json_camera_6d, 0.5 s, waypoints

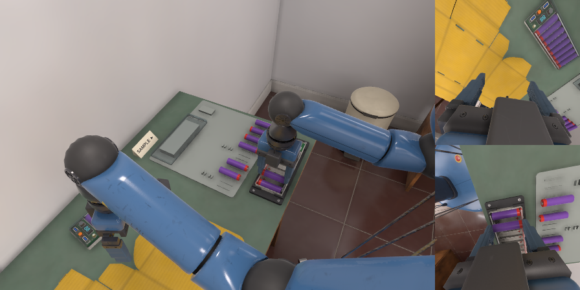R 152 73 821, 3 67 74, -88 -34 34, 63. L -178 174 619, 3 68 74, 2 -74 68, 94. Camera 717, -3 -67 -74
{"right": {"position": [0.152, 0.073, 0.821], "rotation": [-0.479, 0.658, -0.581, -0.878, -0.338, 0.340], "gripper": 0.063}, "left": {"position": [-0.178, 0.174, 0.619], "rotation": [-0.999, 0.003, 0.038, 0.024, -0.736, 0.677], "gripper": 0.094}}

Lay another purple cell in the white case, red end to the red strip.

{"right": {"position": [0.153, 0.083, 0.832], "rotation": [-0.479, 0.658, -0.581, -0.877, -0.338, 0.340], "gripper": 0.057}, "left": {"position": [-0.178, 0.174, 0.619], "rotation": [-0.999, 0.003, 0.039, 0.024, -0.736, 0.677], "gripper": 0.094}}
